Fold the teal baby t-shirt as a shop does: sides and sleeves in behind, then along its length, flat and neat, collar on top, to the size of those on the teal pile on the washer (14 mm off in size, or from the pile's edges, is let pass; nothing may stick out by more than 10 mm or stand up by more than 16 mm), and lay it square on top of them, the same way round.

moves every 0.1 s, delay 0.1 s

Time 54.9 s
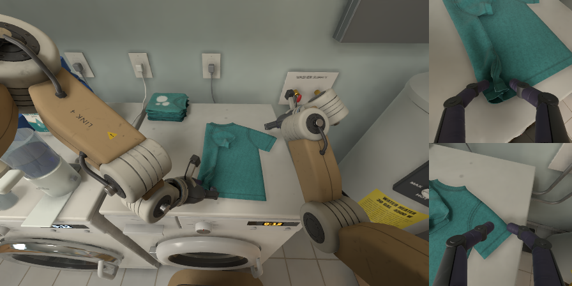C547 R557603367487576563598500521020t500481646i500518646e559590278 L495617316538576552585492449032t500523646i500474646e437525305 E503546

L495495499499510500500t500498500i500500501
L495492499500508499500i500504500
L497490498t500496500i500507499
L498491498500501500500t500496500
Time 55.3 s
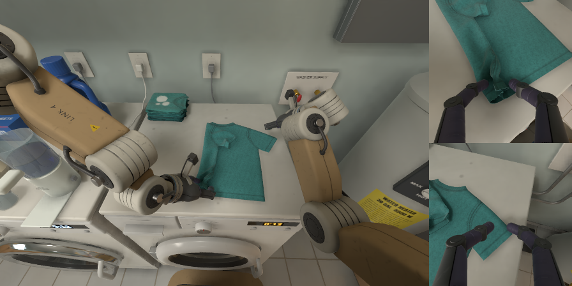C547 R557603367487577563598500521020t500481646i500518646e560590278 L494615315543576548580492441030t500521646i500474647e427525305 E503546

L498494498t500496500i500510500
L498497499t500496500i500505500
L497498499t500496500i500509500
L497500500t500496500i500505500
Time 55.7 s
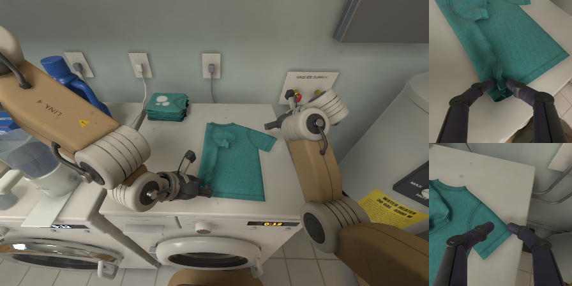C547 R557603367487576563598500521020t500481646i500518646e559590278 L493613315543577548580492440016t500516646i500483647e425523305 E503546

L497501500t500496500i500505500
L498502500t500497499i500504498
L499503499t500491496i500515494
L500503499t500497499i500505498
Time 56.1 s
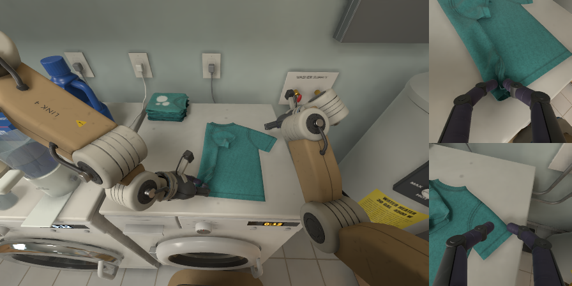C547 R557603367487577563598500521020t500481646i500518646e560590278 L491614316543577548580492440007t500512646i500488646e424525305 E503546

L501503499t500494498i500510496
Lt500488495i500516492
L500500498t500489495i500515493
L500499498t500492497i500510496
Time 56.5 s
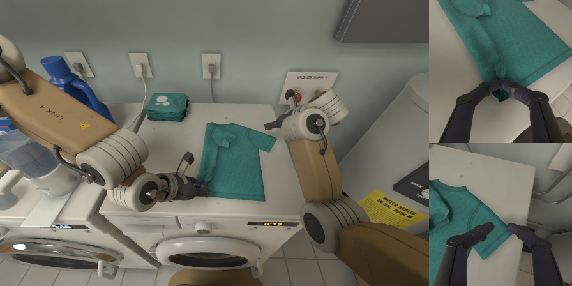C547 R557603367487577563598500521020t500481646i500518646e560590278 L492616316543577548580492440000t500507644i500496643e423526305 E503546

Lt500496498i500506498
Lt500497499i500504499
Lt500498500i500502500
Lt500499500i500501500
Lt500499500i500500501
Li500500501
Li500499500
L501499498t500499500
hold
Li500500501
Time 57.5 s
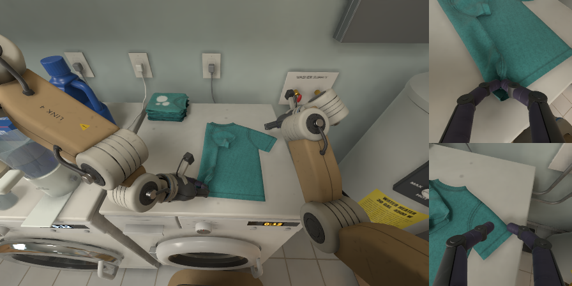C547 R557603367487577563598500521020t500481646i500518646e560590278 L492616316543577548580492440000t500508645i500493645e424527306 E503546

L500498499501500500500t500501500i500500501
L500499500
L500501499
L500502499
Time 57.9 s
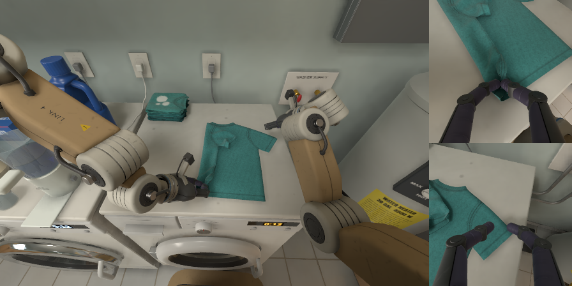C547 R557603367487576563598500521020t500481646i500518646e560590278 L492616316543576548580493440000t500509646i500493646e424527306 E503546

L501501499
L501501499
L500502498
L500502499
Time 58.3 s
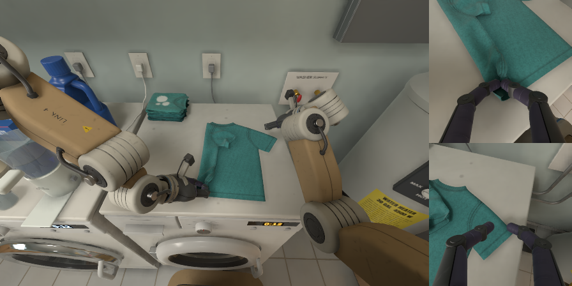C547 R557603367487576563598500521020t500481646i500518646e560590278 L492617316543576548580493440000t500508645i500493646e424528306 E503546

L500498499t500500501
hold
L501499499
hold
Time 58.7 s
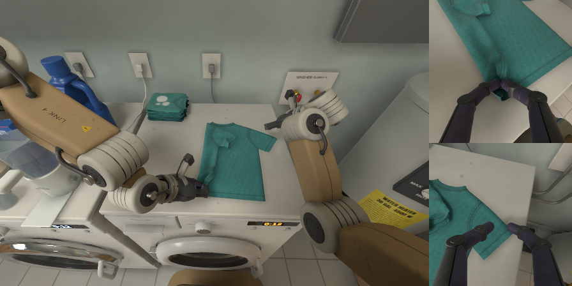C547 R557603367487577563598500521020t500481646i500518646e559590278 L492617316543576548580492440000t500508646i500493646e423528306 E503546

hold
hold
L500500499501500501500
L501501499501499502500
L501501499501499502500
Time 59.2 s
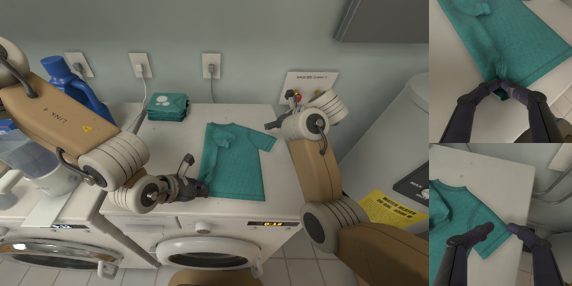C547 R557603367487576563598500521020t500481646i500518646e560590278 L492617316543576549580493440000t500508646i500493646e424528306 E503546

L501501499
hold
L501500498501500502500t500503500i500498500
L503500497t500507500i500494500
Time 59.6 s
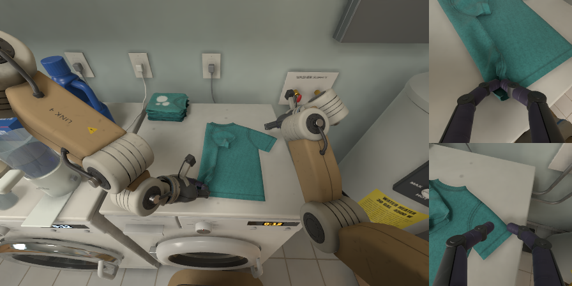C547 R557603367487576563598500521020t500481646i500518646e559590278 L492617316542576550580495441000t500508646i500493646e428527306 E503546

L504500497501500502500t500508500i500493500
L503500497501500502500t500510501i500491500
L503499497501500502500t500510502i500491501
L503499497t500510502i500489501
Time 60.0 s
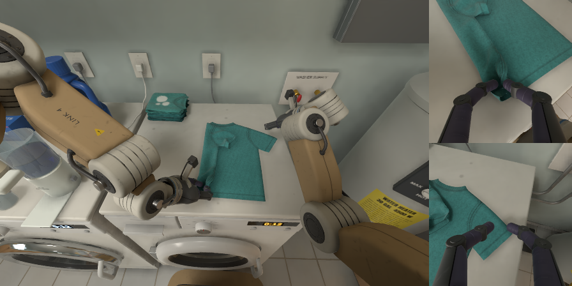C547 R557603367487577563598500521020t500481646i500518646e559590278 L493617315540577551580498441012t500515645i500486646e433525306 E503546

L503499497501500501500t500508501i500491501
L502500497501500501500t500508501i500490501
L502501497501500501500t500501500
L502501497t500500499i500491500
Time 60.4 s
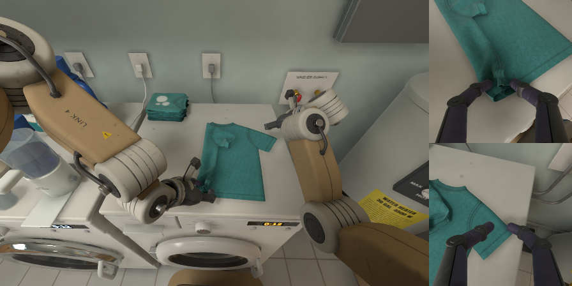C547 R557603367487576563598500521020t500481646i500518646e559590278 L494617315539577551580499440032t500526647i500477646e436525305 E503546

L502502497
Li500493501
L500501498500500501500t500497500i500501501
Lt500491498i500512498
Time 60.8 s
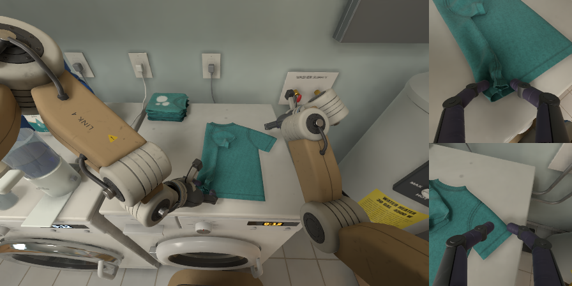C547 R557603367487576563598500521020t500481646i500518646e559590278 L494618314538576552580500441033t500524645i500474645e438525305 E503546

Lt500485495i500522493
Lt500486495i500523493
Lt500493499i500511498
Lt500499501i500500502
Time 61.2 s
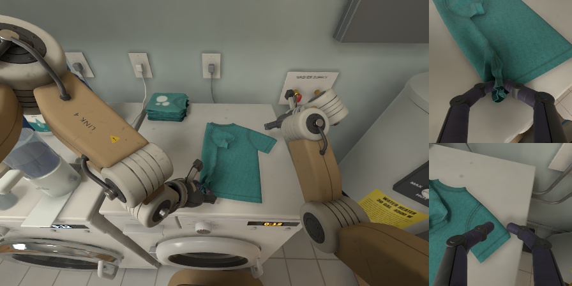C547 R557603367487577563598500521020t500481646i500518646e559590278 L494618314538577552580501440003t500511642i500492641e439525305 E503546

Lt500500501i500498502
Lt500501501i500497502
L501499498t500510502i500489503
Lt500520503i500479504
Lt500522502i500476503
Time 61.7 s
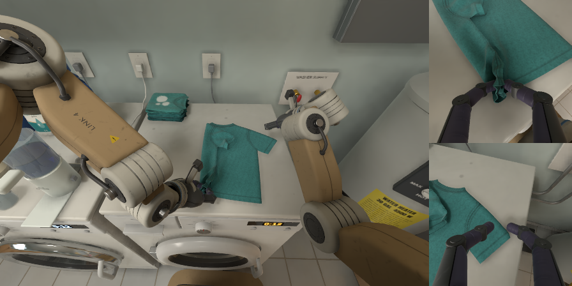C547 R557603367487576563598500521020t500481646i500518646e559590278 L495618314538577552580501440014t500517644i500487644e439525305 E503546

Lt500518501i500478502
L500501498t500513500i500481501
Lt500509500i500484501
Lt500507500i500488501
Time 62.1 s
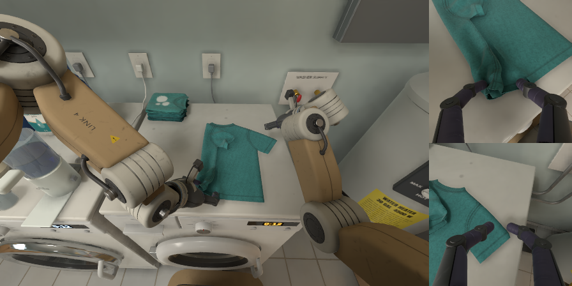C547 R557603367487577563598500521020t500481646i500518646e559590278 L495618314538577552580501441055t500536646i500464646e439525305 E503546

Lt500504500i500495500
Lt500493500i500511499
L501500498t500483497i500526495
L501500497t500474494i500537489
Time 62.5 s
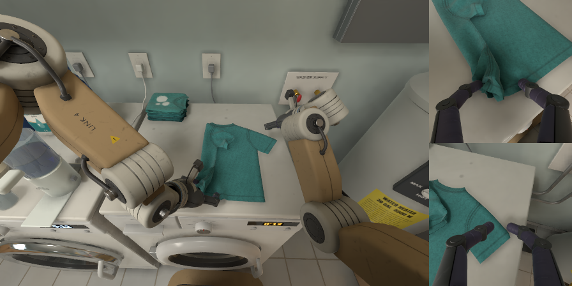C547 R557603367487576563598500521020t500481646i500518646e559590278 L495618314538577552580501440044t500532645i500471645e439525305 E503546

L501500498t500479495i500528492
L501499498t500490499i500510499
Lt500500503i500496505
L501498497i500494505
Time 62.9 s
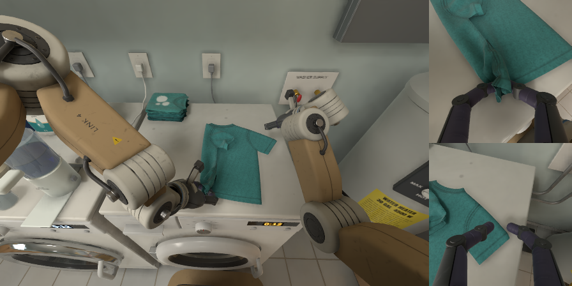C547 R557603367487577563598500521020t500481646i500518646e559590278 L495618313538577552580501440004t500514642i500493640e440525305 E503546

Lt500501502
L501498498t500501502i500497502
L501496499i500497502
L500494499
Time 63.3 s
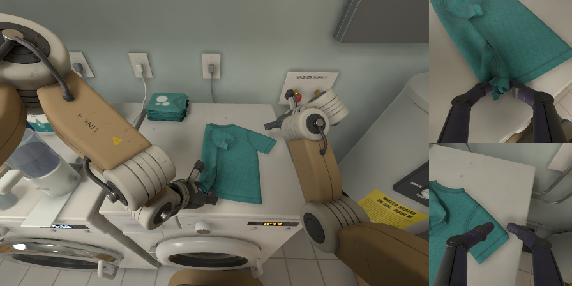C547 R557603367487576563598500521020t500481646i500518646e559590278 L495618313538577552580501440010t500514644i500488644e440525305 E503546

L500491498t500501501
L500489498i500499501
L500487499i500499501
L500486499
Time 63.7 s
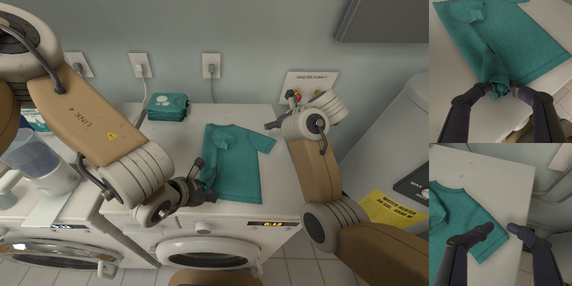C547 R557603367487576563598500521020t500481646i500518646e559590278 L495614313538577552580501440014t500516646i500485646e440521304 E503546

L500485498
L500485499
L500488499
hold
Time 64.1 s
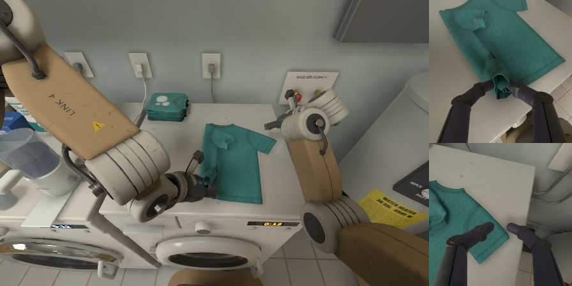C547 R557603367487576563598500521020t500481646i500518646e559590278 L496609313538577552580501440014t500516646i500485646e440517303 E503546

hold
hold
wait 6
L501499500
L501500502
